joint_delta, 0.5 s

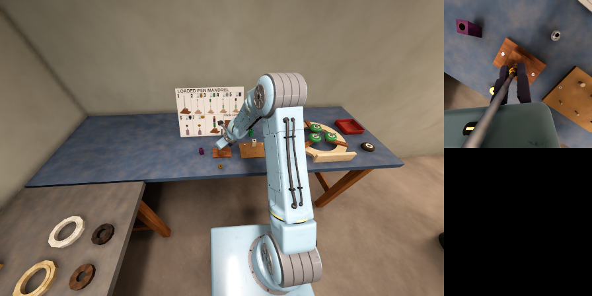R joints -3 39 6 111 59 17 80, 602 135 900, 34 35 -87, 70 -72 -1, 14. Torso joints 521. Camera 18 179 1507, 67 -5 -74, -7 -100 0

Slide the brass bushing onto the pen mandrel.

R502502498496493507496521
